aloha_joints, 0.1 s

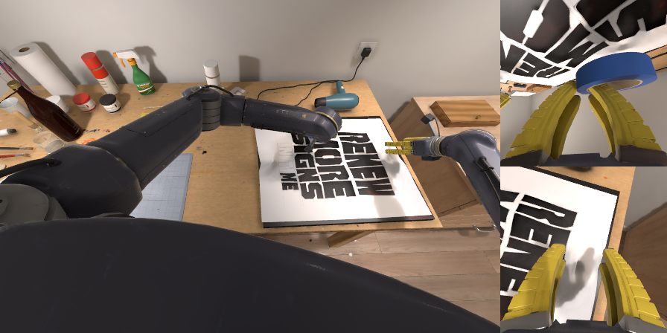R joints 33 48 -33 84 82 -65 3, 697 -419 84, 55 29 -79, 47 -88 0, 62. L joints 66 6 -93 85 44 -76 -84, 689 -137 115, 68 -24 -69, 34 94 0, 12. Head 15 59. Camera 85 18 709, 50 14 -86, 27 -96 0
[1.155, 0.104, -1.616, 1.485, 0.767, -1.335, -1.470, 0.11, 0.569, 0.844, -0.569, 1.466, 1.428, -1.143, 0.060, 0.56, 0.269, 1.029]

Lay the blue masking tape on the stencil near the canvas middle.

[1.115, 0.029, -1.628, 1.495, 0.743, -1.414, -1.404, 0.00, 0.569, 0.844, -0.569, 1.467, 1.428, -1.142, 0.060, 0.55, 0.270, 1.029]
